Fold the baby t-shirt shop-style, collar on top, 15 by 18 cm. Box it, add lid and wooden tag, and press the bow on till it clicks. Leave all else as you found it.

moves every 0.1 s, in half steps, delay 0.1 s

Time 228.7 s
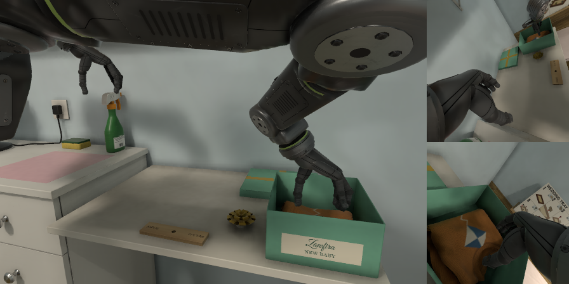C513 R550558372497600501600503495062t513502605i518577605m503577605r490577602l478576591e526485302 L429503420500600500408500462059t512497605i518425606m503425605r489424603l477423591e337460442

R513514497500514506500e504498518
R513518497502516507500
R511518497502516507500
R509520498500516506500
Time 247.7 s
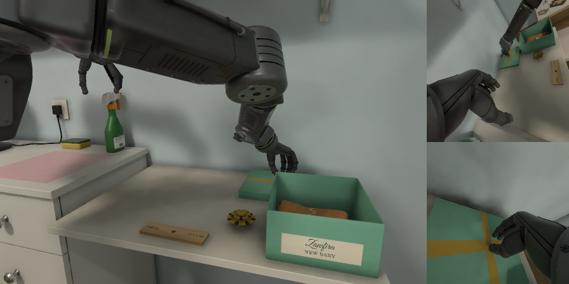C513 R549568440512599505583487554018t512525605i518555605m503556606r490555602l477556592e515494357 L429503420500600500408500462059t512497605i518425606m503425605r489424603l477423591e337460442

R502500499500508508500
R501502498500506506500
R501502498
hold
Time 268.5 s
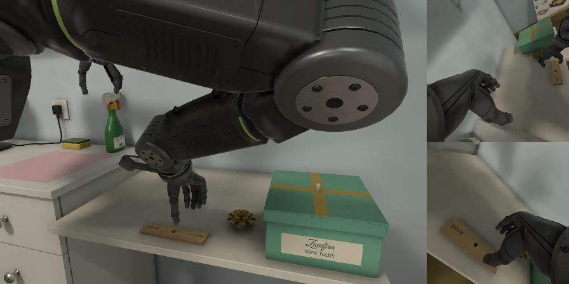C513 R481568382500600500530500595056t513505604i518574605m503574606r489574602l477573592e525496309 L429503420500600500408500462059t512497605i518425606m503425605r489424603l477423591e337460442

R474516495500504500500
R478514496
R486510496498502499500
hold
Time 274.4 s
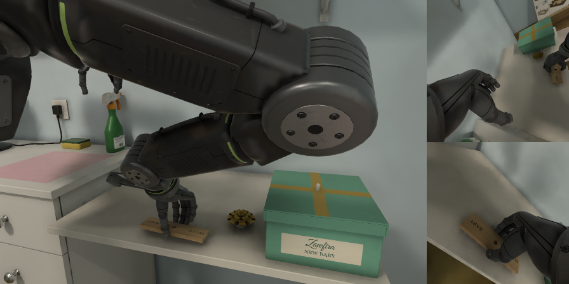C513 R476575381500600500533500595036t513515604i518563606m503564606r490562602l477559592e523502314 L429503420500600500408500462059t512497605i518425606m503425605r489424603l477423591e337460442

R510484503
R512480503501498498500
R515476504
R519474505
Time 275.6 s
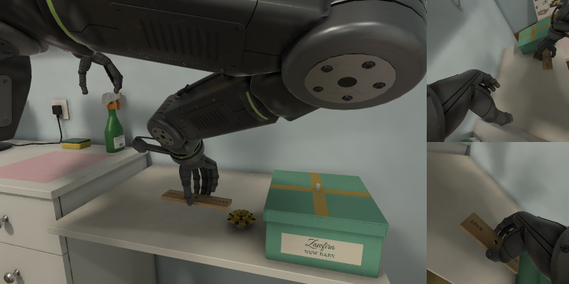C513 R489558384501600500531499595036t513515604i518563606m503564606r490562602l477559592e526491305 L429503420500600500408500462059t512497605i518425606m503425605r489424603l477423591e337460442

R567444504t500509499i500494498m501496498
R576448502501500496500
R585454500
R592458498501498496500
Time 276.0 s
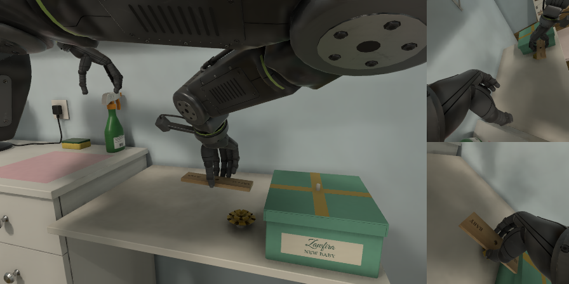C513 R501548384503600500531499595036t513514604i518563605m504563605r490562602l477559592e525485297 L429503420500600500408500462059t512497605i518425606m503425605r489424603l477423591e337460442

R597470495
R599480494502498499500
R602492490
R605496487
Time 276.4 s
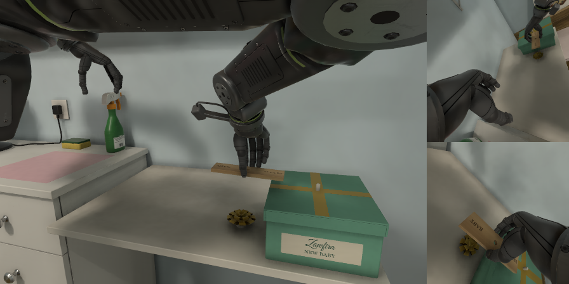C513 R521544384503600501529498596036t513514604i518562605m504563605r490562602l477559592e522481289 L429503420500600500408500462059t512497605i518425606m503425605r489424603l477423591e337460442

R604500484501500496500
R598500483501498496500
R588502482
R577502483
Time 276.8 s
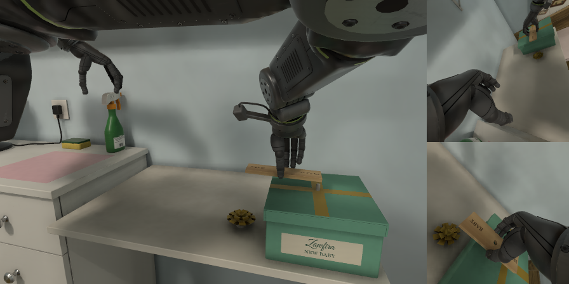C513 R538544381504600501528497596036t513514604i518562605m504563605r490562602l477559592e521480287 L429503420500600500408500462059t512497605i518425606m503425605r489424603l477423591e337460442

R561504488
R548504490
R536506491
R529506493
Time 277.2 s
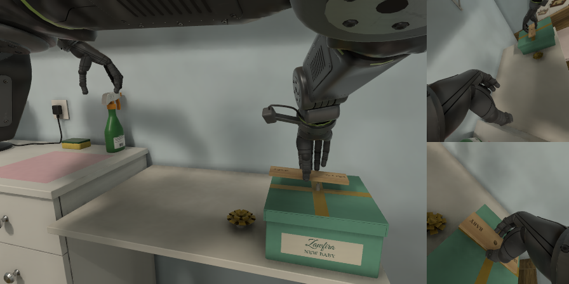C513 R547545380504600501528497596036t513514604i518562605m504563605r490562602l477559592e521480287 L429503420500600500408500462059t512497605i518425606m503425605r489424603l477423591e337460442

R522508494
R518508495t501510499i499495500m500498500
R512508495
R507506496
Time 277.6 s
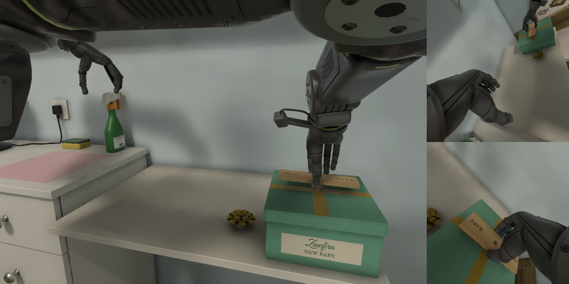C513 R551547379505600501528497596036t513515605i518563605m504563605r490562602l477559592e522481288 L429503420500600500408500462059t512497605i518425606m503425605r489424603l477423591e337460442

hold
hold
R498498499
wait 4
R496496501
hold
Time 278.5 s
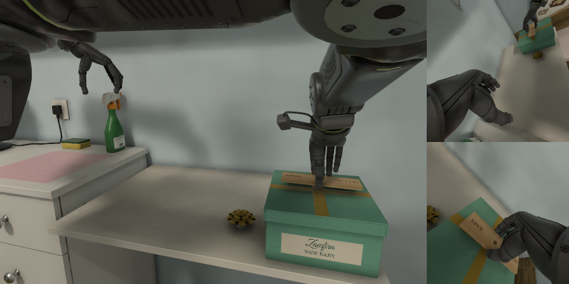C513 R552548378505600501528497596036t513515605i517563605m504564605r490562602l477559592e522481288 L429503420500600500408500462059t512497605i518425606m503425605r489424603l477423591e337460442

hold
hold
R496500499496498499500
R494500498492496498500
R496502501
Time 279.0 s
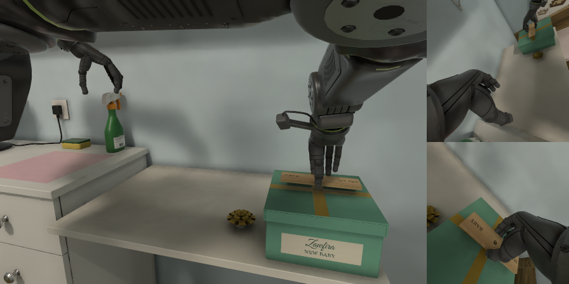C513 R552548378505600500528499596036t513515605i517563605m504564605r490562602l477559592e522481288 L429503420500600500408500462059t512497605i518425606m503425605r489424603l477423591e337460442

R496502501
R496502499498500499500
R496502499
R498504499
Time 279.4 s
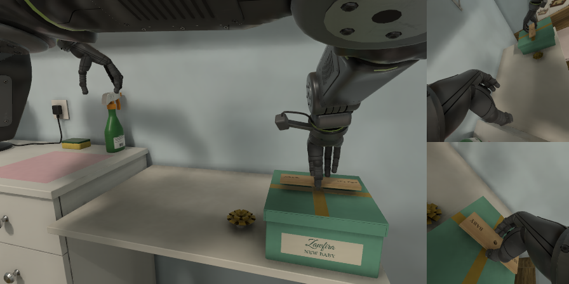C513 R551548378506600498527501596036t513515605i517563605m504564605r490562602l477559592e522481289 L429503420500600500408500462059t512497605i518425606m503425605r489424603l477423591e337460442

R498504499
hold
hold
hold
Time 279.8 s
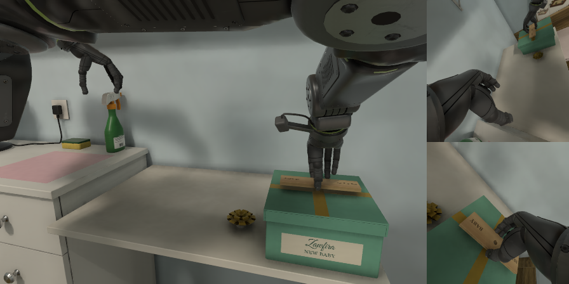C513 R551549379506600498527501596036t513515605i517563605m504564605r490562602l477559592e522481289 L429503420500600500408500462059t512497605i518425606m503425605r489424603l477423591e337460442

R498502499
R499504498
R499508498
R497508497
R496508499
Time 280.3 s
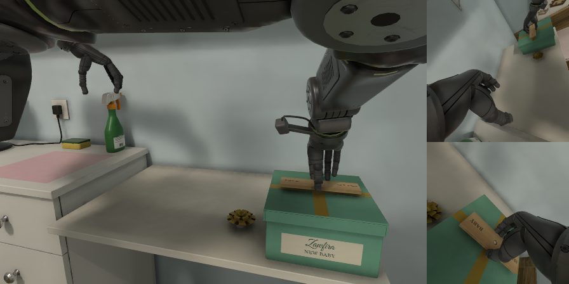C513 R551551378506600498527501596036t513515605i517563605m504564605r490562602l477559592e522482290 L429503420500600500408500462059t512497605i518425606m503425605r489424603l477423591e337460442

R498508499
R498506499
R498504499
hold
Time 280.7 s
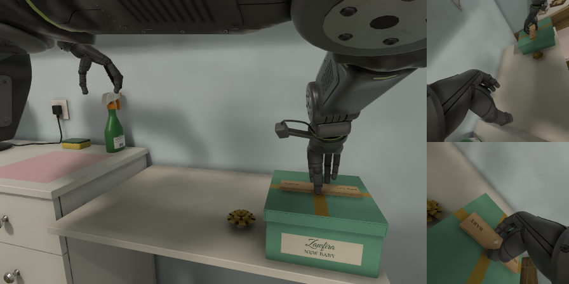C513 R551552378506600498527500596036t513515605i517563605m504564605r490562602l477559592e523482290 L429503420500600500408500462059t512497605i518425606m503425605r489424603l477423591e337460442

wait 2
R498498499t500507499i501496499r499500500
Rt500502500i500499500m500499500r499500500
Rt500499500i500501500m500501500r500501500l500501500
Rt500499500i499502500m500502500r501502500l500502500
Rt500498500i500502500m500502500r501503500l500503500
Rt500498500i500503500m500503500r500503500l500503500
Rt500495500i500506500m500506500r500507500l500507500
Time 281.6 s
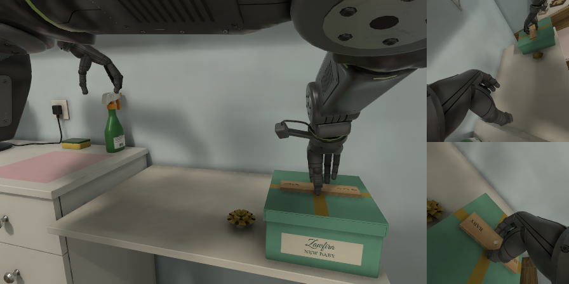C513 R551552378506600498527501596040t513512605i517565605m504565606r490564602l477561592e523482290 L429503420500600500408500462059t512497605i518425606m503425605r489424603l477423591e337460442

Ri500507500m500505500l500509500
Ri500506500
Ri500502500r500502500l500505500
Ri500499500l500503500
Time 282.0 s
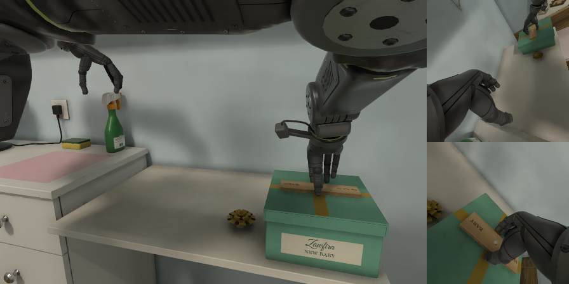C513 R552552378506600498527501596050t513508605i517572605m504570605r490570602l477570592e523482290 L429503420500600500408500462059t512497605i518425606m503425605r489424603l477423591e337460442

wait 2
R496492499t500499500i501500500m500501500r500501500l500501500
R496484499t500498500i500502500m500502500r500502500l500502500
R496478499
R498474499t500497500i500503500m500503500r500503500l500502499
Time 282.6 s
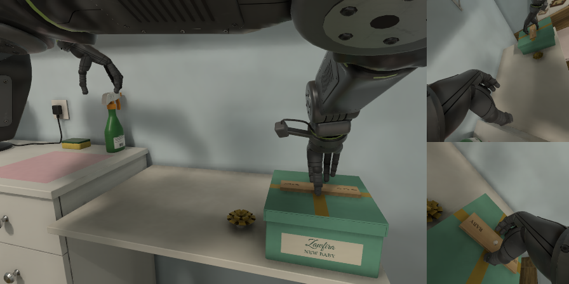C513 R551551378506600498527501596052t513507605i518572605m504572605r490572602l477575592e522482289 L429503420500600500408500462059t512497605i518425606m503425605r489424603l477423591e337460442

R496472499
R494474500t500497500i500503500m500503500r500503500l500503499
R489478503500502500500t500497500i500503500m500503500r500503500l499504499
R480482505501504502500t500497500i500503500m500503500r500503500l499505498
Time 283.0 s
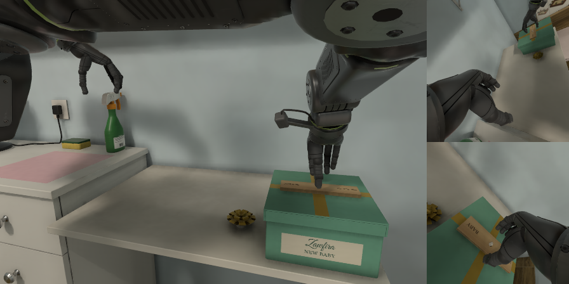C513 R551546378506600498527501596058t513504605i518575605m504575605r490575602l478575592e522481288 L429503420500600500408500462059t512497605i518425606m503425605r489424603l477423591e337460442

R458484509501508502500t500495500i500504500m500505500r500505500l499505498
R436486516501508502500m500503500r500503500
R416490521501510502500t500494500i500506500m500506500r500506500l500506497
R404492524503510503500t500497500i500504500m500503500r500503500
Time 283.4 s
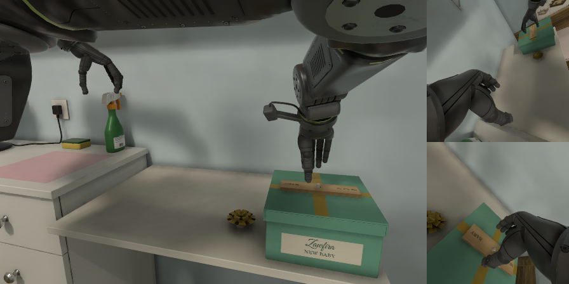C513 R545544380505600498530500595067t513500605i518579606m504579606r489579602l477578590e522481288 L429503420500600500408500462059t512497605i518425606m503425605r489424603l477423591e337460442

R403498523503510503500t500495500i500505500m500506500r500506500l500506497
R403504523503508505500
R402512525503508505500t500495499i500504499m500505500r500505500l499506497
R406520524501508504500t500497499
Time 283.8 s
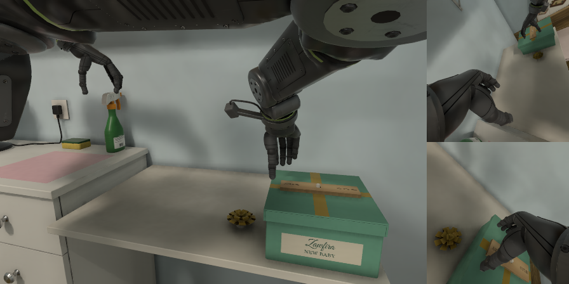C513 R527544385502600500536500593079t513494604i518585605m503585606r489586602l477583588e523482291 L429503420500600500408500462059t512497605i518425606m503425605r489424603l477423591e337460442

R420526520501508502500t500496499i500504499m500504500r500504500l499504498
R438530514501508502500
R460532510
R478536504l500501499
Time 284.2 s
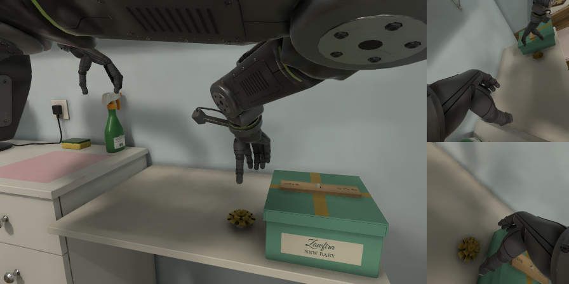C513 R515549388501600500541499591080t513489603i518589604m503589606r489590602l476587586e525485297 L429503420500600500408500462059t512497605i518425606m503425605r489424603l477423591e337460442

R489540501e504510518
R494542500e504508518
R496544499
R496544499
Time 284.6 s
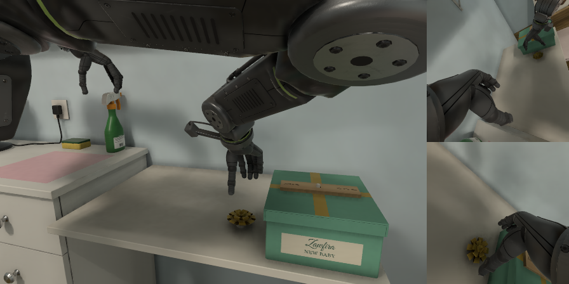C513 R513555389500600500541500591080t513489603i518590604m503590606r489590602l477585587e525487299 L429503420500600500408500462059t512497605i518425606m503425605r489424603l477423591e337460442

R496542499
R496540499
R498536499
R498532499
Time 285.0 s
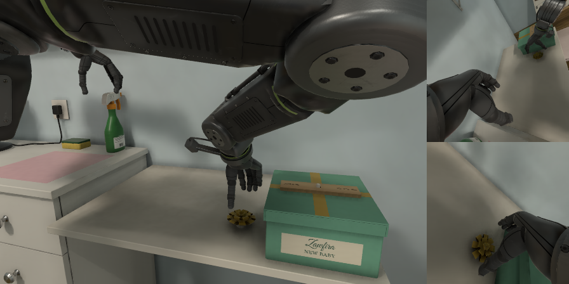C513 R512563389500600500541500591080t513489603i518590604m503590606r489590602l477585587e525490302 L429503420500600500408500462059t512497605i518425606m503425605r489424603l477423591e337460442

R498520499
hold
hold
hold
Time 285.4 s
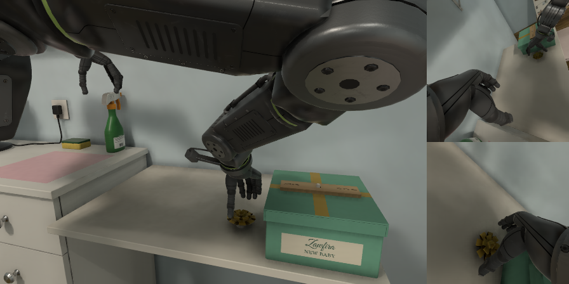C513 R512567389500600500541500591080t513489603i518590604m503590606r489590602l477585587e525491302 L429503420500600500408500462059t512497605i518425606m503425605r489424603l477423591e337460442

R499504498
R501510498t500501500i500499500r500499500
R501516498
R498518499m500499499
R498522499
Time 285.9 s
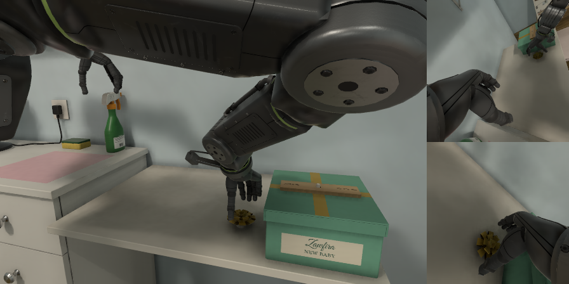C513 R513568389500600500541500591080t513490603i518588604m503590606r489590602l477585587e525492303 L429503420500600500408500462059t512497605i518425606m503425605r489424603l477423591e337460442

R498524499m500499500r500499500l499502499
R499524498r500500499
R499522498
R498518499r500501500
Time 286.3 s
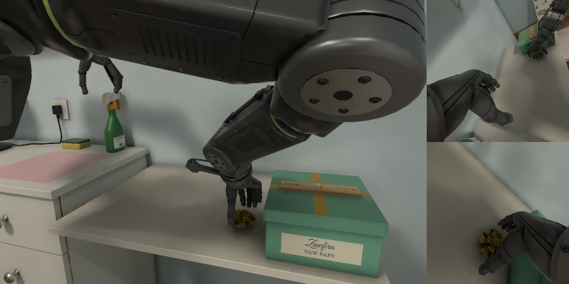C513 R513573389500600500541500591080t513490603i518589604m503589605r489589602l477586587e525494304 L429503420500600500408500462059t512497605i518425606m503425605r489424603l477423591e337460442

R500516500
hold
hold
hold
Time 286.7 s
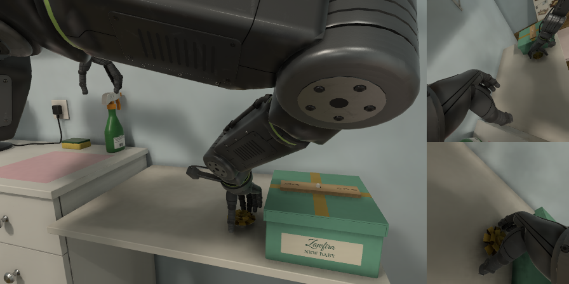C513 R513576389500600500541500591080t513490603i518589604m503589605r489590602l476586587e525495305 L429503420500600500408500462059t512497605i518425606m503425605r489424603l477423591e337460442

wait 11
Rt500510501i500491501m500495500r500495500l500496502
hold
Rt500509501i500492501r500495500l500496502
Rt500507500i500494500m500495500r500495500l500495502
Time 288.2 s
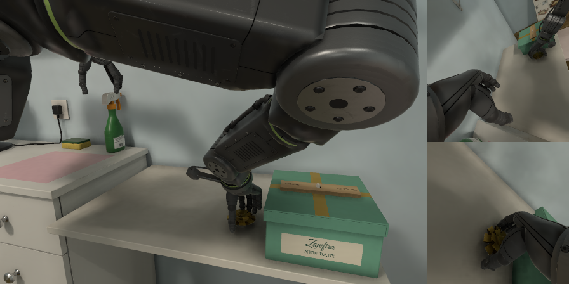C513 R513576389500600500541500591071t513499604i518580605m504584605r489585602l477581589e525495305 L429503420500600500408500462059t512497605i518425606m503425605r489424603l477423591e337460442

Rt500507500i500494500m500495500r500495500l500495502
Rt500506500i500495500m500495500r500495500l500495502
Rt500507500i500494500m500495500r500495500l500495501
Rt500501500i500499500m500495500r500495500l500496500
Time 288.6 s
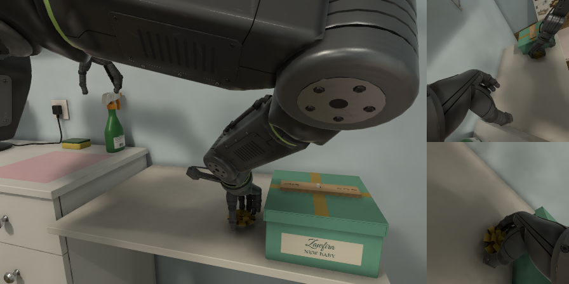C513 R513576389500600500541500591060t513504604i518576605m504579605r489579602l477575592e525495305 L429503420500600500408500462059t512497605i518425606m503425605r489424603l477423591e337460442

Rm500495500r500495500l500497500
Rm500495500r500495500l500497499
Rm500495500r500495500l500496500
Rt500502501i500498501m499500500r500494500l499500500
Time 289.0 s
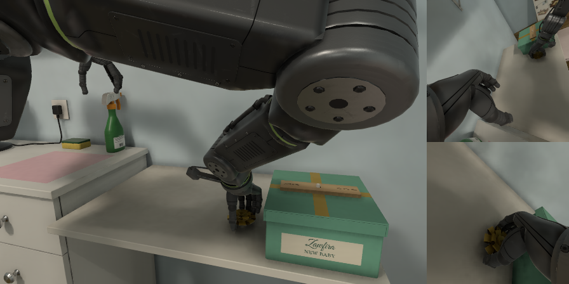C513 R513576389500600500541500591057t513504604i518575605m504572605r490573602l477569592e525495305 L429503420500600500408500462059t512497605i518425606m503425605r489424603l477423591e337460442

Rt500507501i500496501m500501500r500496500
Rt500512500i500493500m500499500r500497500l500501500
Rt500515499i500492500m500497500
Ri499492500r500498500
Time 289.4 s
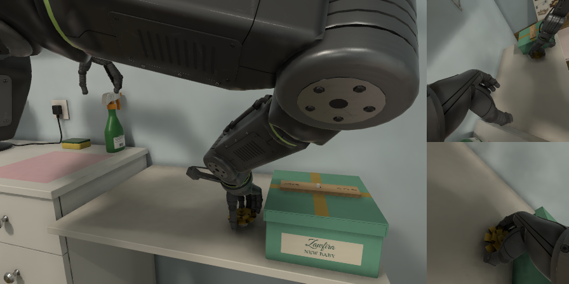C513 R513576389500600500541500591052t513508605i518574605m503572605r489569602l477569592e525495305 L429503420500600500408500462059t512497605i518425606m503425605r489424603l477423591e337460442

Rt501512499i499491500
Rr500497500
Rm500498499
hold
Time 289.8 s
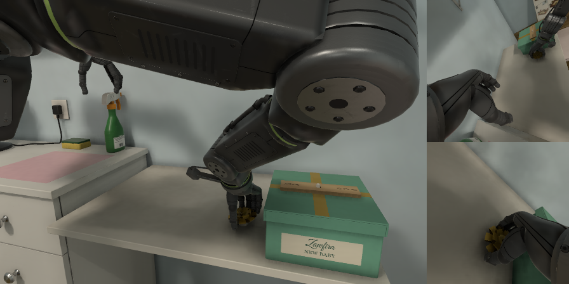C513 R513576389500600500541500591051t513508605i518573605m503571605r489568602l477569592e525495305 L429503420500600500408500462059t512497605i518425606m503425605r489424603l477423591e337460442

hold
R498494499
R498490499
R498486499
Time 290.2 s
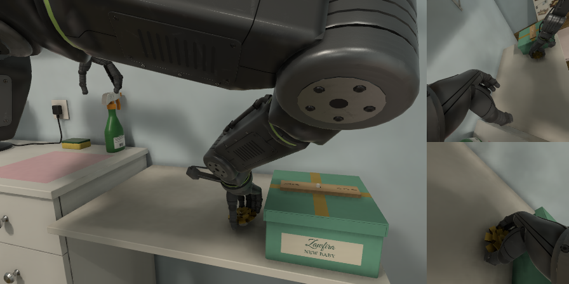C513 R513575389500600500541500591051t513508605i518573605m503570605r489567602l477569592e525495305 L429503420500600500408500462059t512497605i518425606m503425605r489424603l477423591e337460442

R496484499
R496484499
R496484499
R498488499
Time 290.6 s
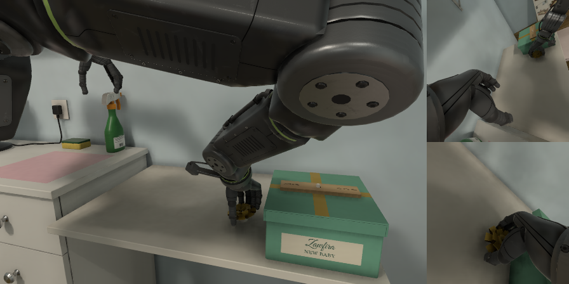C513 R512573389501600500541500591051t513508605i518573605m503570605r489567602l477569592e525494304 L429503420500600500408500462059t512497605i518425606m503425605r489424603l477423591e337460442

hold
hold
hold
R496490499
R496480499499500502500
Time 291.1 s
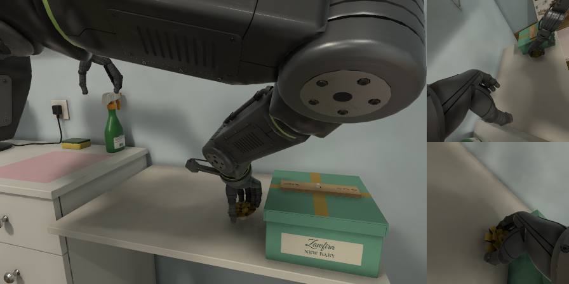C513 R512572389500600500541500591051t513508605i518573605m503570605r489567602l477569592e525493304 L429503420500600500408500462059t512497605i518425606m503425605r489424603l477423591e337460442

R494470500t500512499m500500501
R496464501
R496458501499500502500
R496454499
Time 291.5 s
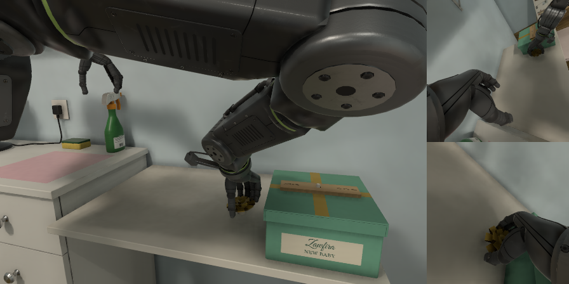C513 R512567389500600500541500591051t513508605i518573605m503571605r489567602l477569592e525491302 L429503420500600500408500462059t512497605i518425606m503425605r489424603l477423591e337460442

R496452499501498504500
R498448499
R501444498499496504500
R501440498499492504500
